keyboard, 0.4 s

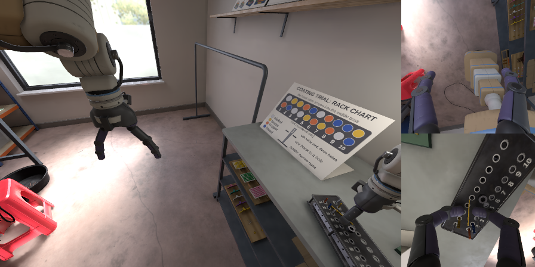R 436 464 202, 0 100 -1, -91 0 -42, 13, tips 0 -15 130, 0 15 130. L -191 276 281, 0 100 0, 100 0 3, 126, tips 0 75 146, 0 -74 147. Base. Head -2 36. Camera 1335, 0 59 81, 100 0 0

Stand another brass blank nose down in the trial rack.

R> f7
